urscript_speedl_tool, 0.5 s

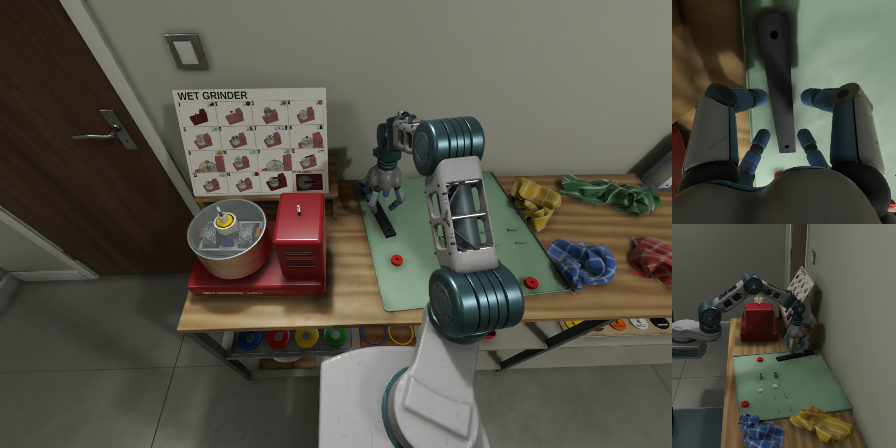R 152 715 660, 0 100 0, 84 0 -54, 66, tips 0 -42 158, 43 0 158, 0 42 158, -43 0 157. Base. Camera 775, 0 79 62, 100 0 0

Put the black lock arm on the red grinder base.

speedl(in_tool([-0.001, -0.009, 0.069, 0.00, 0.00, -0.17]), a=5)
rq_move(147)
set_thumb([0.000, -0.002, 0.000])
set_index([0.002, 0.000, 0.000])
set_middle([0.000, 0.002, 0.000])
set_ring([0.000, 0.000, 0.000])
set_base([0.000, 0.000, 0.000])
